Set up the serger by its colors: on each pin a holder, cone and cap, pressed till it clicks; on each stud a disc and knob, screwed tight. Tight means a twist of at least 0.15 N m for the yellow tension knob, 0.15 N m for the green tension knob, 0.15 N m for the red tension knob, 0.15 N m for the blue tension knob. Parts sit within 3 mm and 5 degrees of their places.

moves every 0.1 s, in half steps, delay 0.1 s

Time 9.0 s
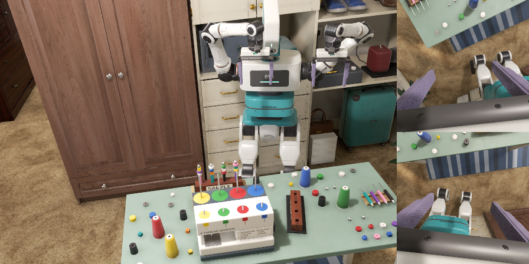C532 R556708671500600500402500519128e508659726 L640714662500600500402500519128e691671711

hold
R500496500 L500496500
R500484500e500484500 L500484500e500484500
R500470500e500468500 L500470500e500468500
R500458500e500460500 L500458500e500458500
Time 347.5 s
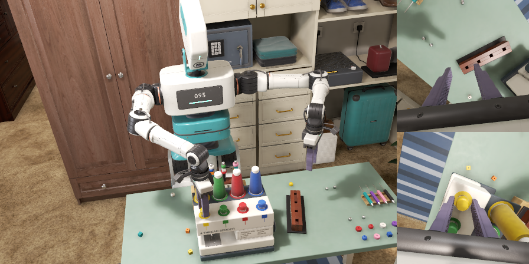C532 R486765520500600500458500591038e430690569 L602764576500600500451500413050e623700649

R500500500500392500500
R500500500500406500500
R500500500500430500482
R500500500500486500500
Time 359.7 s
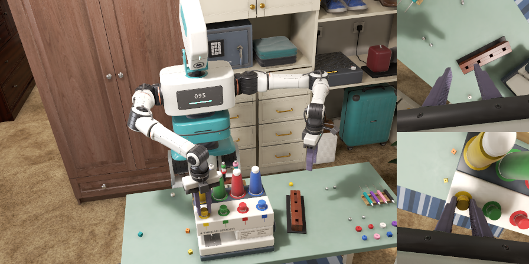C532 R486766520500600500598500518028e431686570 L602764576500600500451500413050e623700649

R498500501500612500500
R498500501500610500500
R498500501500610500500e505484504
R498500501500612500500
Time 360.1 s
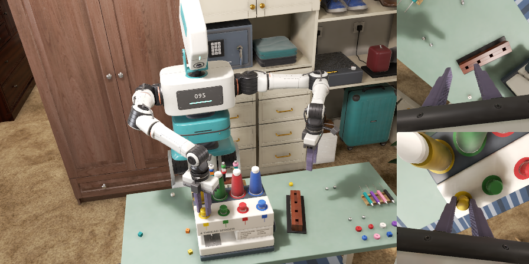C532 R486766520500600500573500431028e432683570 L602764576500600500451500413050e623700649

R498500501500612500500
R498500501500608500500
R498500501500594500500
R498500501500576500500
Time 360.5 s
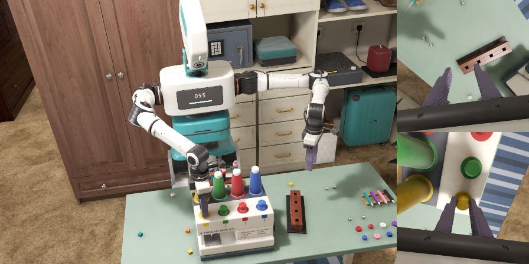C532 R486766520500600500510500401028e433682571 L602764576500600500451500413050e623700649

R498500501500544500500
hold
hold
R498500501500470500510
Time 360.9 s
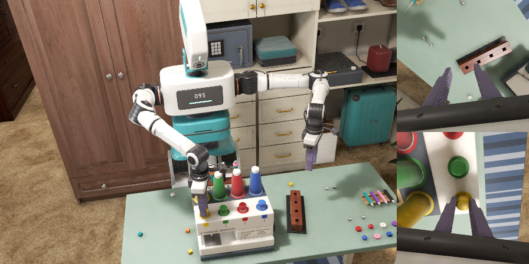C532 R486766520500600500483500401028e434681571 L602764576500600500451500413050e623700649

R498500501500436500500
R498500501500410500500
R500500500500396500500
R500500500500390500500
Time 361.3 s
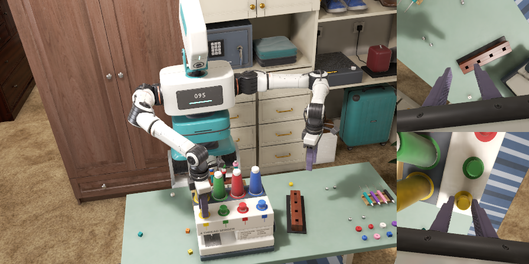C532 R486766520500600500533500406038e433682571 L602764576500600500451500413050e623700649

R502500499500390500500
R502500499500390500500e500504500
R500500500500388500500
R500498500500388500500
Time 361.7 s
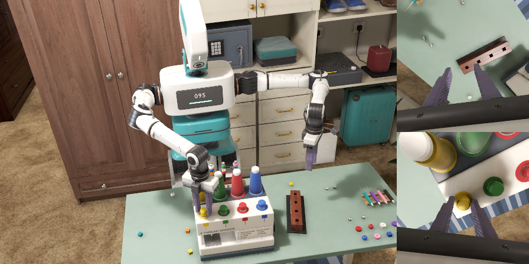C532 R486766520500600500592500461038e432684570 L602764576500600500451500413050e623700649

R500500500500390500500
R500502500500390500500
R500500500500390500500
R500500500499390498500
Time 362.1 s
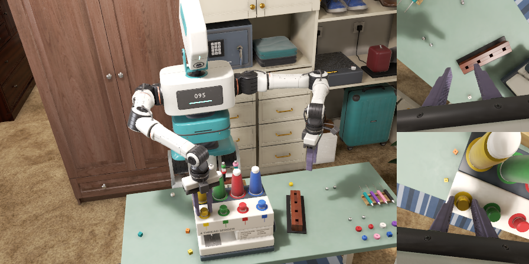C532 R486766520500600500586500551038e431687570 L602764576500600500451500413050e623700649

R500500500500390500500
R500500500500390500500
R500500500500388500500
R500500500500388500500
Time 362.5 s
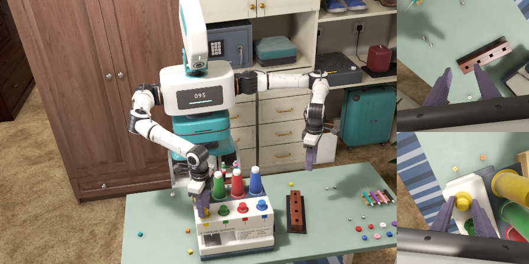C532 R486766520500600500520500598038e430689569 L602764576500600500451500413050e623700649

R500500500500390500500
R500500500500390500500
R500500500500390500500e502500499
R500500500500390500500
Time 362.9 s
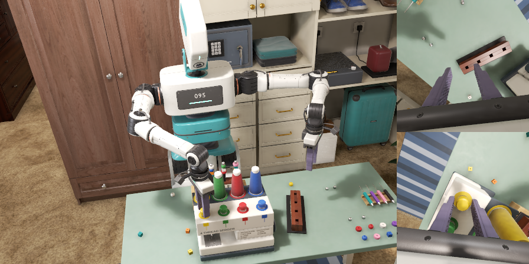C532 R486766520500600500449500586038e429690569 L602764576500600500451500413050e623700649

R500500500500392500500
R500502500500404500500
R500500500500430500482
R500500500500488500500
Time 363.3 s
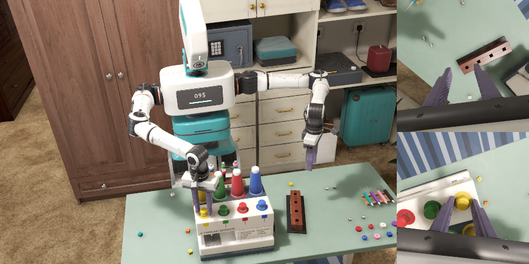C532 R486766520500600500404500529038e429691569 L602764576500600500451500413050e623700649

R500500500500548500500
R500500500501586502500
R498500501501604502500
R498500501501610502500
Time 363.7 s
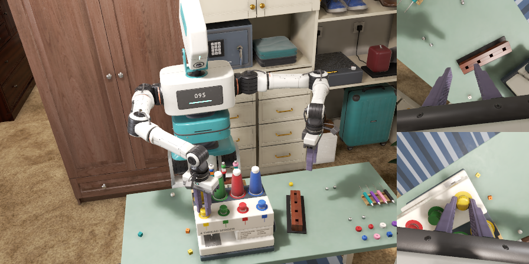C532 R486766520500600500422500563027e430691569 L602764576500600500451500413050e623700649

R498500501500612500500
R498500501500612500490e503488501
R498500501500610500500
R498500501500610500500
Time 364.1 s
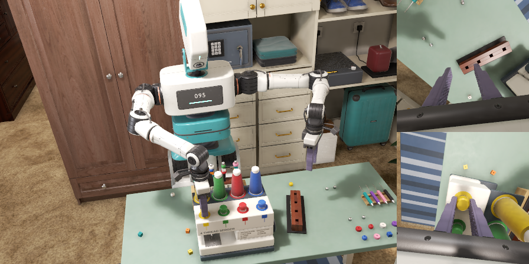C532 R486766520500600500495500600027e430689569 L602764576500600500451500413050e623700649

R498500501500610500500
R498500501500610500500
R498500501500610500500
R498500501500598500500
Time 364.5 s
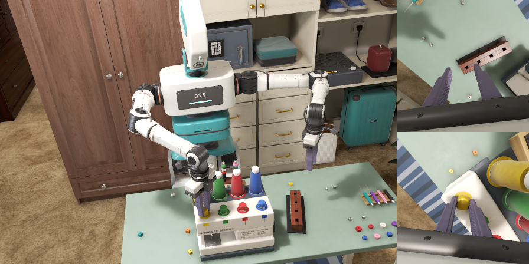C532 R486766520500600500570500571027e430688570 L602764576500600500451500413050e623700649

R498500501502582499500e506488501
R498500501502568499500
R498500501500560500500
R498500501500556500500
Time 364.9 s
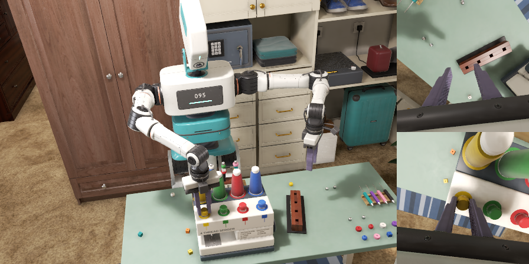C532 R486766520500600500599500515027e431686570 L602764576500600500451500413050e623700649

R498500501500556500500
R498500501500558500500
R500500500500558500500
R499500498500558500500
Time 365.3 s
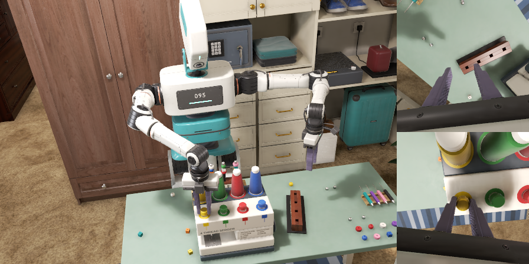C532 R486766520500600500598500479029e431685570 L602764576500600500451500413050e623700649

R499500498500554500500
R498500501500534500500
R498500501500514500500
hold
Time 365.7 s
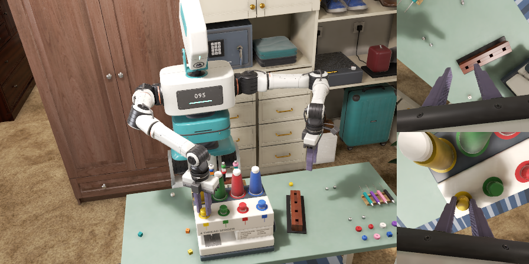C532 R486766520500600499587499451028e432684570 L602764576500600500451500413050e623700649

hold
R498500501500522500500
R498500501500544500500
R497500499501554502500
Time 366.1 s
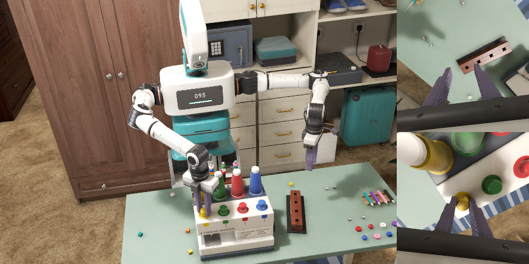C532 R486766520500600499581499442028e432684570 L602764576500600500451500413050e623700649

R497500499501552502500
R497500499500532500500
R498500501500512500500
hold
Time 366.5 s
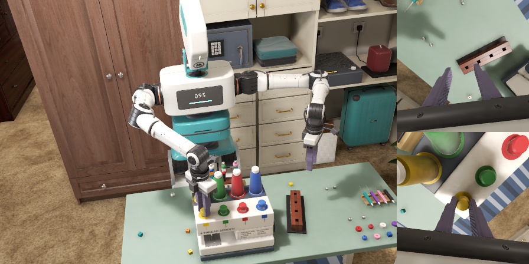C532 R486766520500600500562500422027e432683571 L602764576500600500451500413050e623700649

R498500501500504500500
hold
R498500501500502500511
hold
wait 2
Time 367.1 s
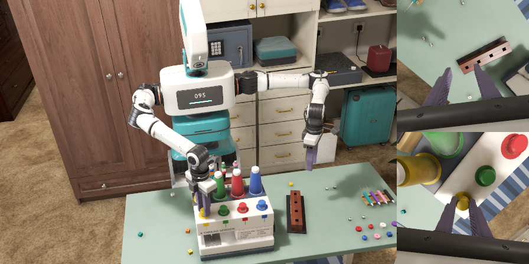C532 R486766520500600500561500421028e432683571 L602764576500600500451500413050e623700649

hold
R502498499
R502494499
R498474501
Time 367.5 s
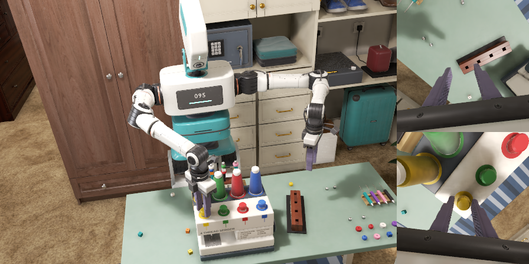C532 R486766520500600500561500421038e432683571 L602764576500600500451500413050e623700649

R494452506
R478432518
R462422533
R444428547
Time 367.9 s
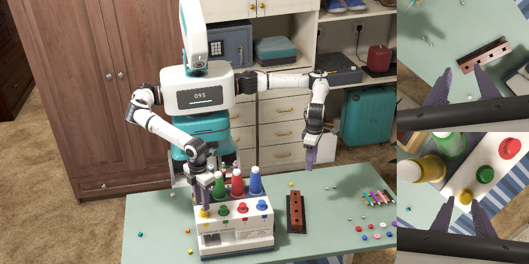C532 R484757521500600499561499421038e429677572 L602764576500600500451500413050e623700649

R434440556502500499532e418444531
R428454562
R426464566503500501500
R422472568
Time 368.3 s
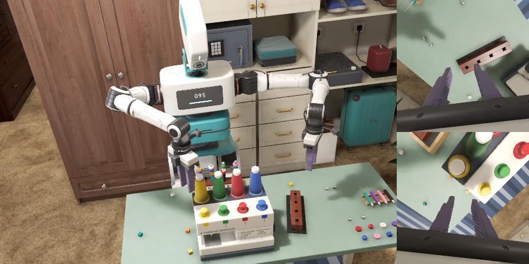C532 R470743533501600499561499421038e410665579 L602764576500600500451500413050e623700649

R423476565
R435482555
R450488541
R472496523
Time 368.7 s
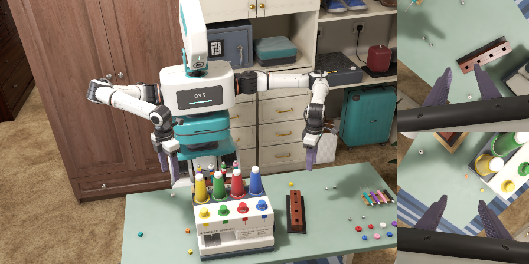C532 R454737546501600499561499421070e392661588 L602764577500600500451500413050e623700649

hold
hold
hold
hold
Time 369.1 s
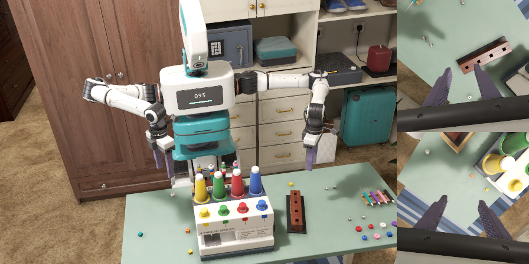C532 R451737549500600500561500421070e388661590 L602764576500600500451500413050e623700649

hold
hold
hold
hold
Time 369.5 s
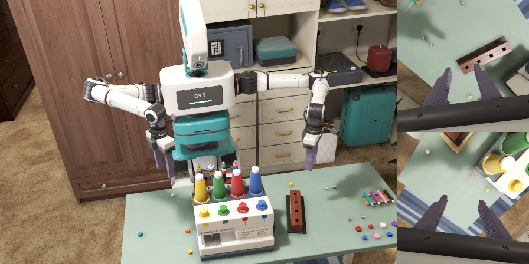C532 R451737549500600500561500421070e389661590 L602764576500600500451500413050e623700649

hold
hold
hold
hold
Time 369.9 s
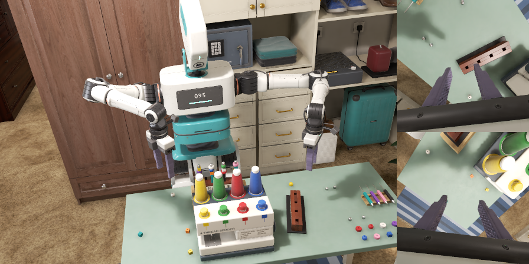C532 R451737549500600500561500421070e389661590 L602764576500600500451500413050e623700649

done
